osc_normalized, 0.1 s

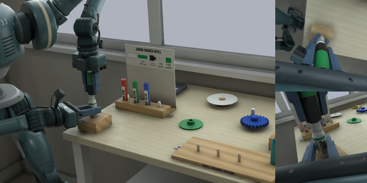R 346 252 828, 5 99 -9, 100 -5 1, 26. L 345 249 900, -1 -1 -100, 94 34 -1, 29. Base. Camera 1626 -399 1433, -78 51 -36, 56 82 -7

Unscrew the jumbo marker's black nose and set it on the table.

[0.000, 0.000, 0.000, 0.000, 0.000, 0.000, 1.00, -0.003, 0.093, -0.048, 0.000, 0.000, 0.000, 1.00, 0.000, 0.000, 0.000]
